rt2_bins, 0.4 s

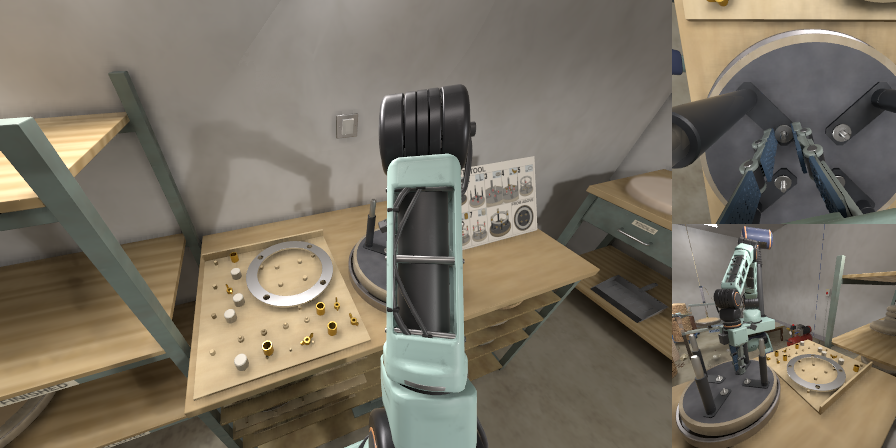R 472 -259 94, 1 0 -100, 96 27 0, 24. Base. Camera 2 108 680, 75 -25 -61, -31 -95 0

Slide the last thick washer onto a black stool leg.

0 128 128 128 128 128 130 189 128 128 128
